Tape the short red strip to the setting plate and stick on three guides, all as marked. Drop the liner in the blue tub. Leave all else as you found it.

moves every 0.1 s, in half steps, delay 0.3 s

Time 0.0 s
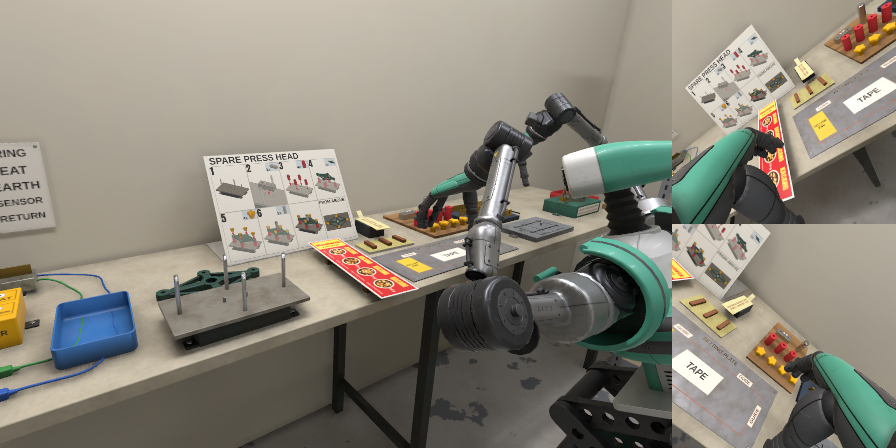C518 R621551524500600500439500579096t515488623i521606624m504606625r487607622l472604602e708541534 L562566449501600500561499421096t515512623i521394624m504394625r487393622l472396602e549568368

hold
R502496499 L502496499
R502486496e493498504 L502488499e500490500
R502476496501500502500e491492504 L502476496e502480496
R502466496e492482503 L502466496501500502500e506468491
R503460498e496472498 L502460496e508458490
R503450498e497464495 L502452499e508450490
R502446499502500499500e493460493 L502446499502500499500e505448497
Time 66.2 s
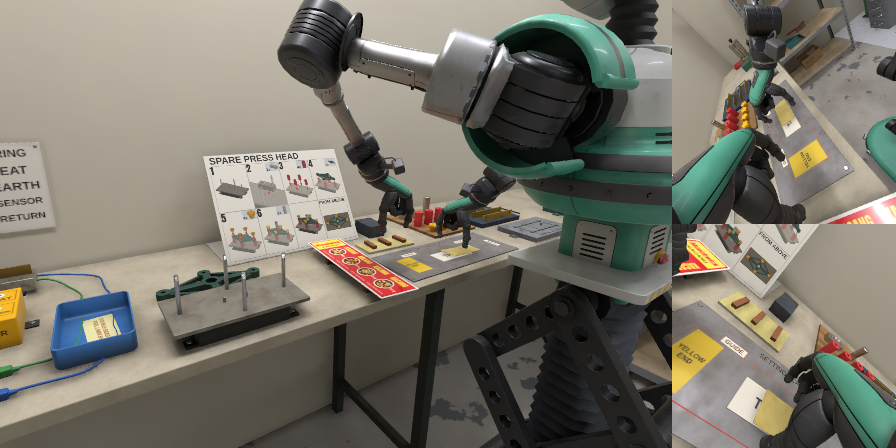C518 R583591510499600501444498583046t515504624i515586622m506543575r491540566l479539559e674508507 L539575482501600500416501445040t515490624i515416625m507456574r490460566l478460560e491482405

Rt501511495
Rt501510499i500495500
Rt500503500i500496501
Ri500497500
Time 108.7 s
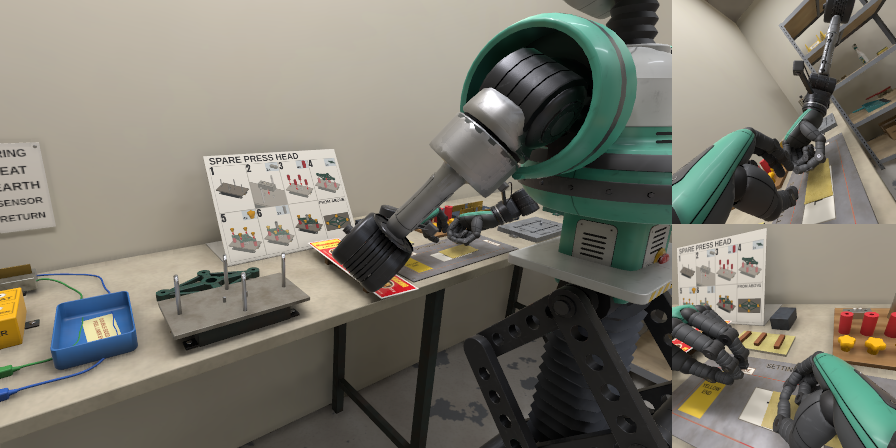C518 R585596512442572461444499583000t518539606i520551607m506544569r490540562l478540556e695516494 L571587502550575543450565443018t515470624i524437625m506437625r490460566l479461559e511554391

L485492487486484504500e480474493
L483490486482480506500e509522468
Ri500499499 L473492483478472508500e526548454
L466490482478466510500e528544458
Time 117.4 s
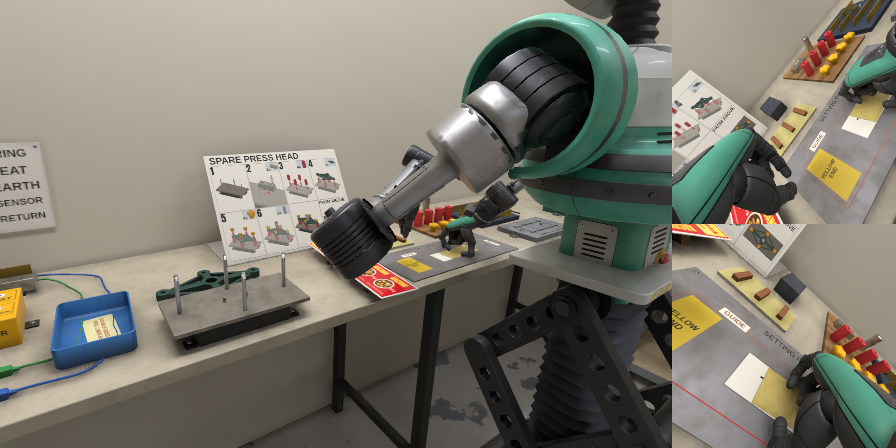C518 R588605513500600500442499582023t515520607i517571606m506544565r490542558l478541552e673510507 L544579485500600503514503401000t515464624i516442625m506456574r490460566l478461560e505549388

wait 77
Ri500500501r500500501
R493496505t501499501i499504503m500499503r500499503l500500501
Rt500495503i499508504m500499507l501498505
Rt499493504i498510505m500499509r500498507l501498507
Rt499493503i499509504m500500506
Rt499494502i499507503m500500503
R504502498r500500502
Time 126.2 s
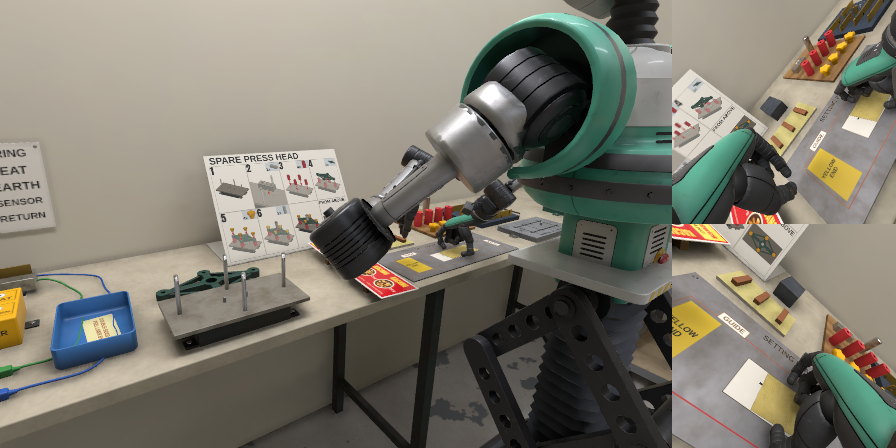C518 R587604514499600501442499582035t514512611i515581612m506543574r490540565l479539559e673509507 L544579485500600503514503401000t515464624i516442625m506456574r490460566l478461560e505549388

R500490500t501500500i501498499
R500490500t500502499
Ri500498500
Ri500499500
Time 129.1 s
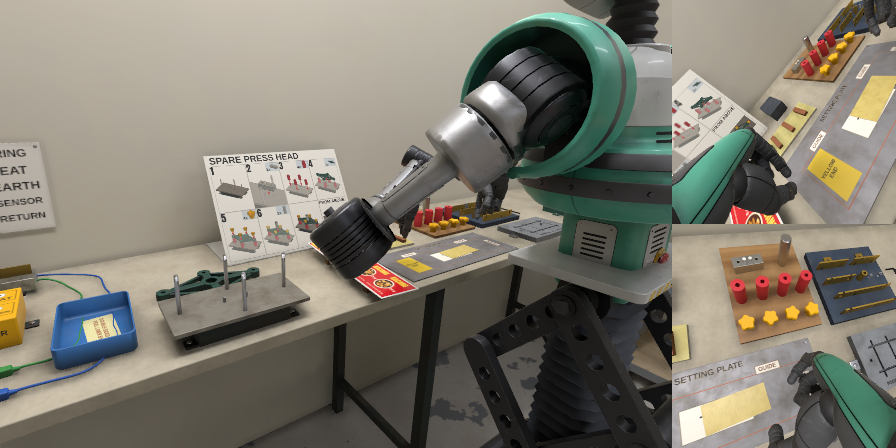C518 R608580529466582453518554582035t515512611i515581612m506543574r490540566l479539559e694500497 L544579485500600503514503401000t515464624i516442625m506456574r490460566l478461560e505549388

R530484520478530505500
R531484519478530505500
R530484517476532504500
R530486517476532504500
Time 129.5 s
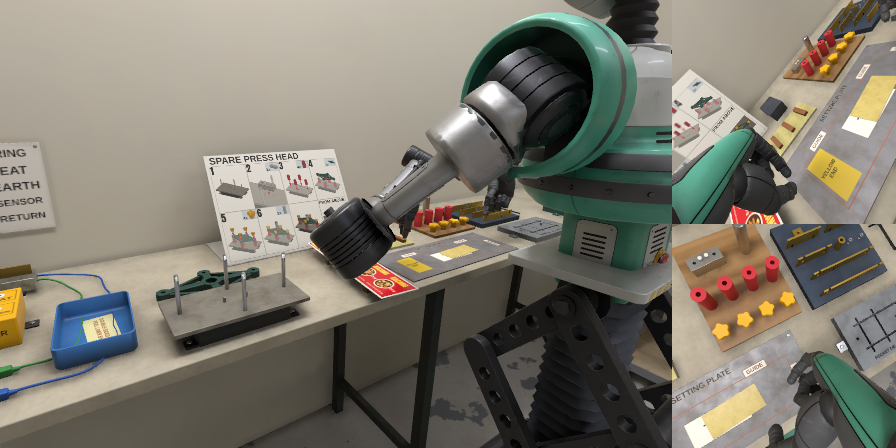C518 R614576533452571449534569564035t515512611i515581612m506543574r490540566l479539559e697500495 L544579485500600503514503401000t515464624i516442625m506456574r490460566l478461560e505549388

R529484519476532504500
R530486517478530505500
R519490511485520503500
R509496505
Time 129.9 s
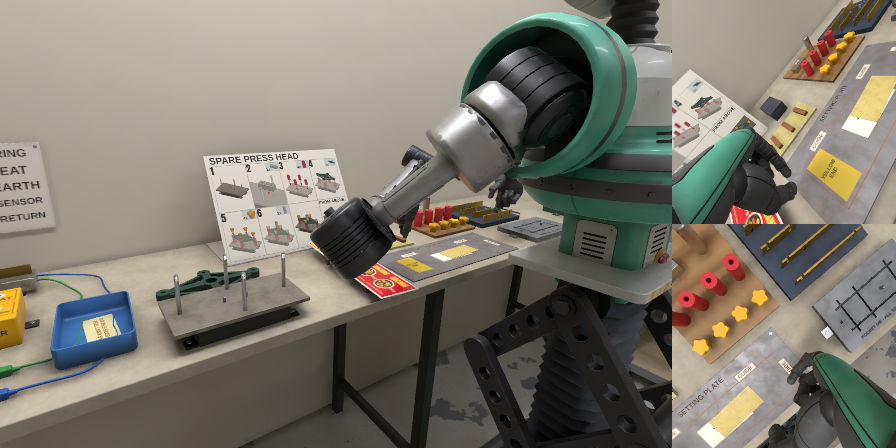C518 R620572537439561450544579543035t515512611i515581612m506543574r490540566l479539559e699500493 L544579485500600503514503401000t515464624i516442625m506456574r490460566l478461560e505549388

hold
hold
R500500500500500500500
Lt499504501i499494501
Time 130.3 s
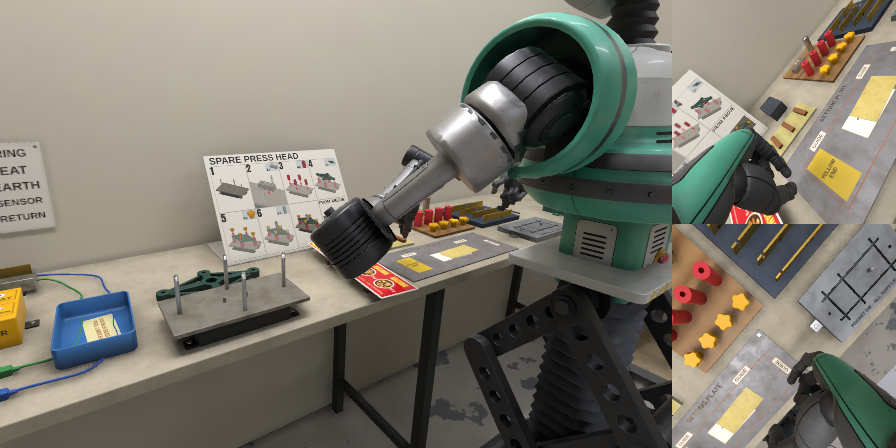C518 R622571539434557452547582533035t515512611i515581612m506543574r490540566l479539559e700500492 L544579485500600503514503401000t515464624i516442625m506456574r490460566l478461560e505549388

R500498500 Lt499517503i499488503
Lt500531502i498468502
Lt501537500i498464499
Lt501532496i500472497
Lt500521496i501485497
R500500500 Li502492498
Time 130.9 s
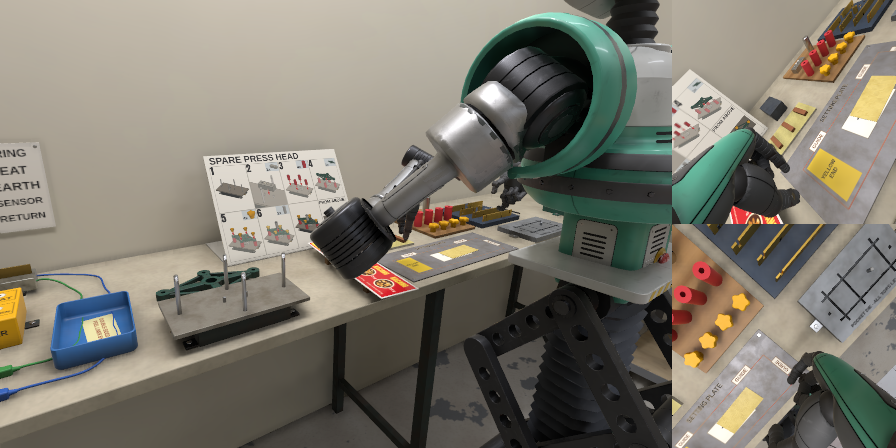C518 R622571539433557452547582533035t515512611i515581612m506543574r490540566l479539559e700500492 L544579485500600503514503401021t514479627i515429628m506456574r490460566l478461560e505549388

Li501490497
hold
hold
Rt500499501i500501502
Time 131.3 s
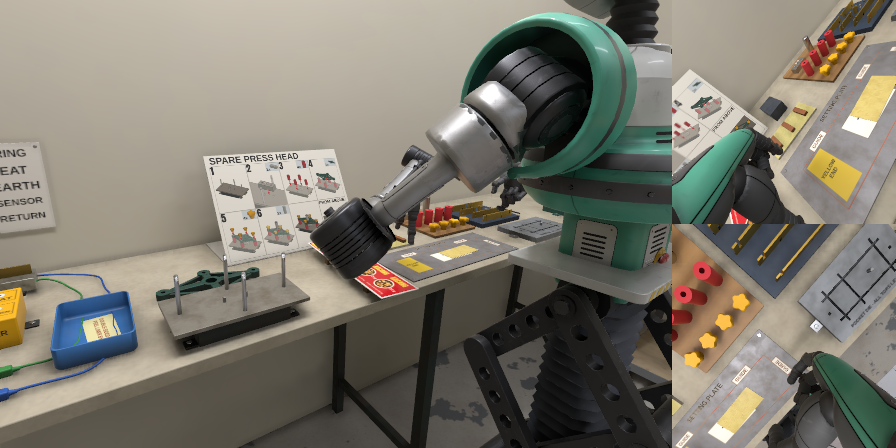C518 R622571539433557452547582533035t515512611i515581612m506543574r490540566l479539559e699500493 L544579485500600503514503401068t515512623i515401626m506457574r490460566l478461560e505549388

Rt501495506i501507508m499501511
Rt502488511i503516512m498511531
Rt501481511i505520510m499539547
Rt499481506i507516505m501559539
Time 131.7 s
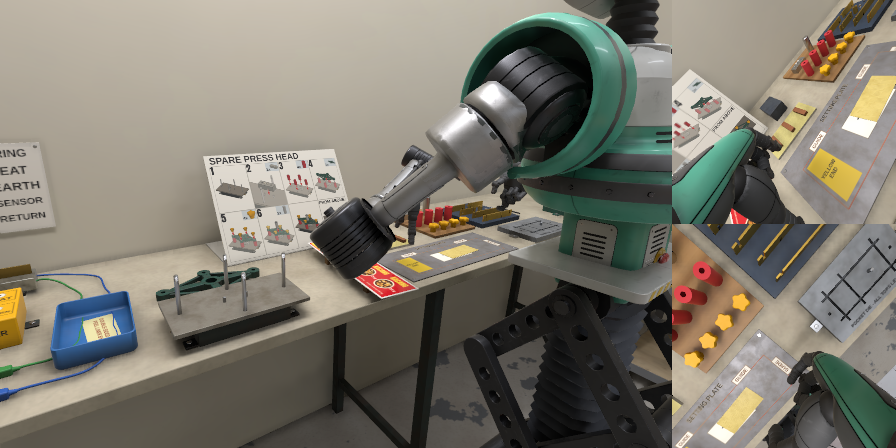C518 R622571539433557452547582533037t515511613i515584615m506543576r490540566l479539559e699500493 L544579485500600503514503401071t515512623i516397624m506457574r490460566l478461560e505549388

Rt501487502i506507501m502546520
Rt500495500i504502500m502527503
Rt499498500m500512500
Rm500508500
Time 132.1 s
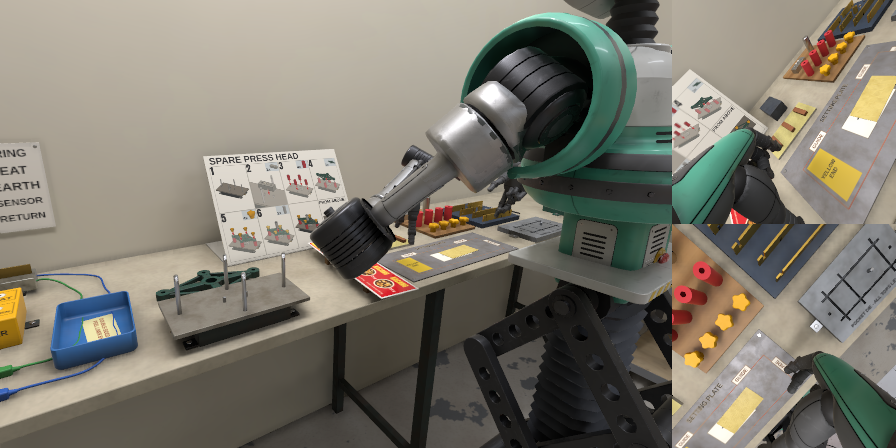C518 R622571539433557452547582533089t516491623i521605624m505587625r490540566l479539559e699500493 L544579485500600503514503401071t515512623i516397624m506457574r490460566l478461560e505549388

hold
hold
hold
hold
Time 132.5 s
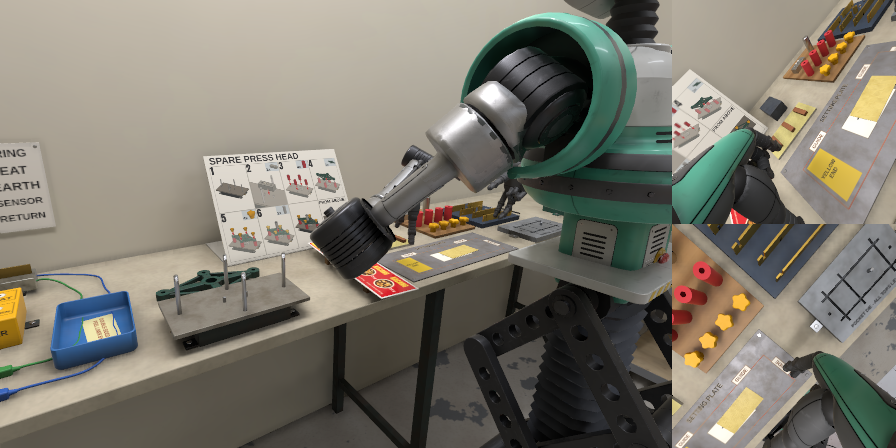C518 R622571539433557452547582533096t515488623i524605624m506606626r490540566l479539559e699500493 L544579485500600503514503401071t515512623i516397624m506457574r490460566l478461560e505549388

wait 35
B500497500
B500487500
B500474500
B500462501
B500456501
B500455500
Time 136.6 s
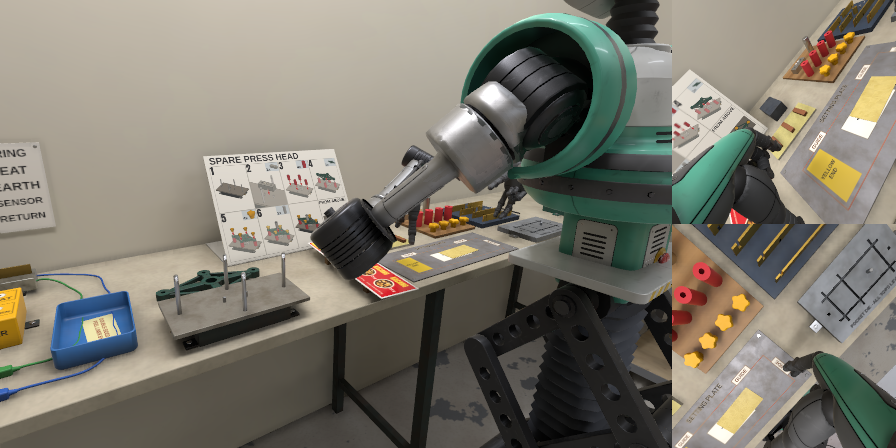C518 R623570540434558452547582533096t515488623i524605624m506607626r490540566l479539559e703500495 L546579486500600503514503401071t515512623i516397624m506457574r490460566l478461560e508549391

B500462500
B500473500
B500487501
hold
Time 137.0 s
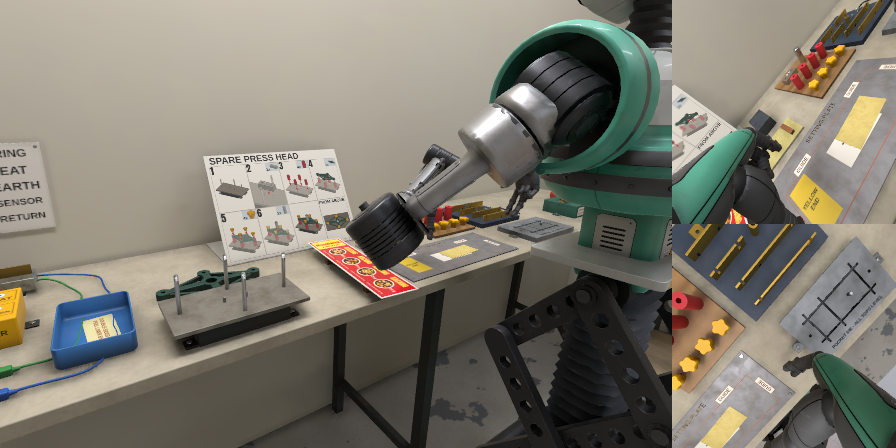C518 R640571550433557452546582533096t515488623i524605624m506607626r490540566l479539559e718500505 L562579497500600503514503401071t515512623i516397624m506457574r490460566l478461560e523549400

hold
hold
hold
hold
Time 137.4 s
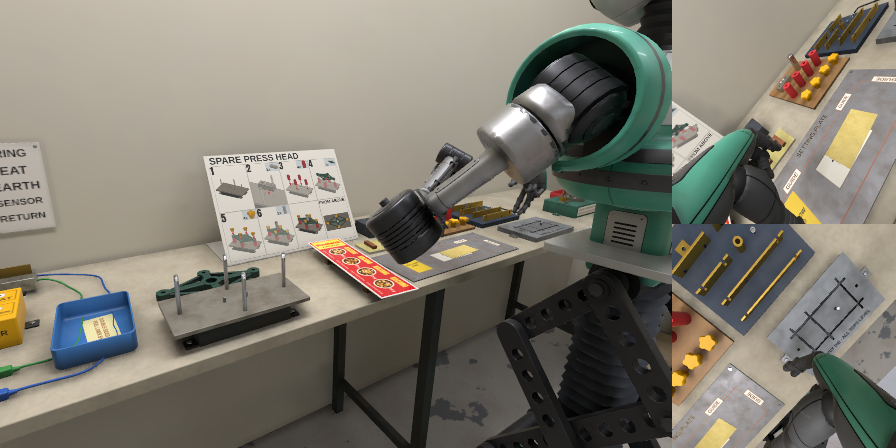C518 R643571553433557452546582533096t515488623i524605624m506607626r490540566l479539559e721500507 L566579499500600503514503401071t515512623i516397624m506457574r490460566l478461560e526549402

hold
hold
hold
hold
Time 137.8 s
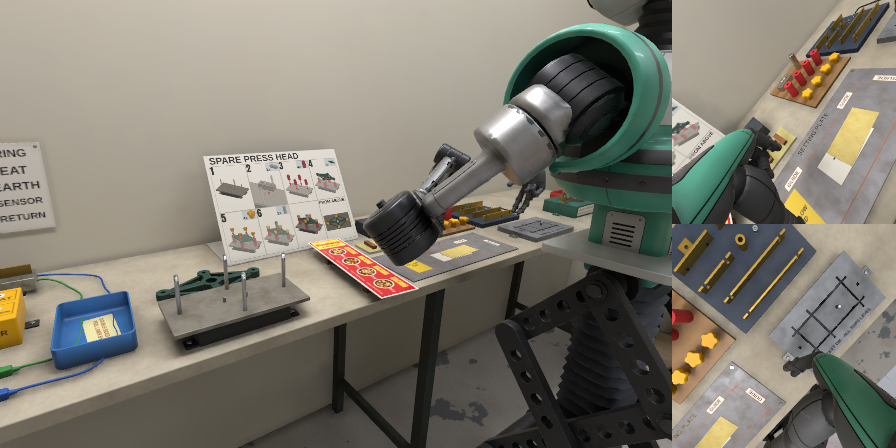C518 R643571553433557452546582533096t515488623i524605624m506607626r490540566l479539559e720500506 L565579499500600503514503401071t515512623i516397624m506457574r490460566l478461560e526549402

hold
hold
hold
hold
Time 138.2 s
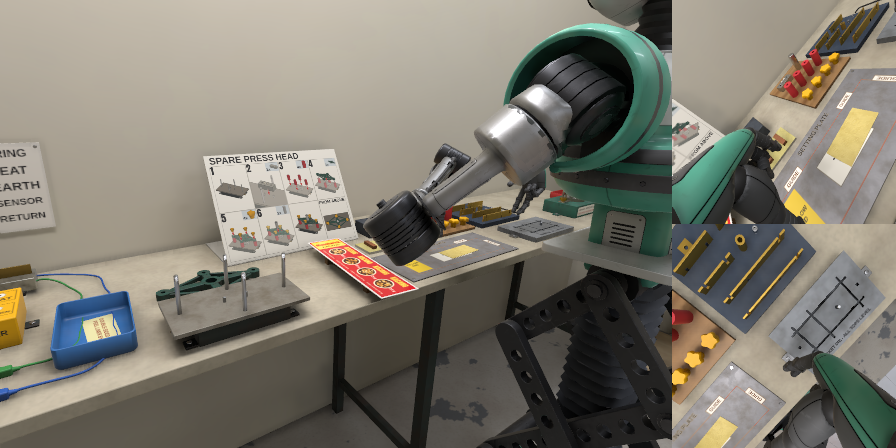C518 R643571552434557452546582533096t515488623i524605624m506607626r490540566l479539559e720500506 L565579499500600503514503401071t515512623i516397624m506457574r490460566l478461560e526549402

hold
hold
hold
hold
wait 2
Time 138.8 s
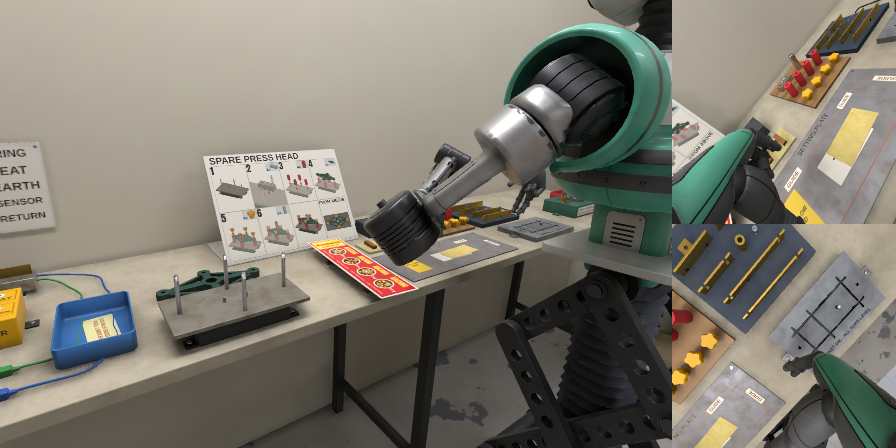C518 R643571552434557452546582533096t515488623i524605624m506607626r490540566l479539559e720500506 L565579499500600503514503401071t515512623i516397624m506457574r490460566l478461560e526549402

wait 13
R483500489t500508502i500496501m500496500 L534508521500488500500t500492501i499504501
R468500479t500514502i500491501m500490500 L568516544498476499500t500486501i499509501
R458500472t500516501i500488501m500488500 L590520558498468499500t500485500i499512501
R459500474t500511500i500488500m500489500 L587520558497468500500t500488495i500507499
R459498474t500509500i500489500m500488500 L589522556499468502500t500489488
R459498474t500511500i500490500m500488500 L587522555500468500500t500490485i500505491
